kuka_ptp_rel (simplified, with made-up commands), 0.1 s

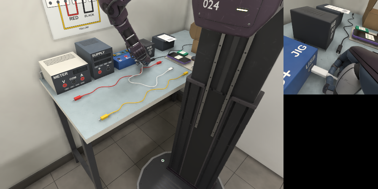R joints -7 63 -113 73 38 -28 -94, -195 -497 796, -7 -47 -88, -99 14 0, 0, tips 14 31 90, 16 46 91, 5 37 57, -8 34 51, -18 34 46. Torso joints 828. Base. Camera 528 128 1322, -60 -50 -62, -65 76 2

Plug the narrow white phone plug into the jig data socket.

PTP_REL {A1 -0.03, A2 -0.20, A3 -0.24, A4 -0.85, A5 0.68, A6 0.69, A7 -0.61}
GRIP(0.6)
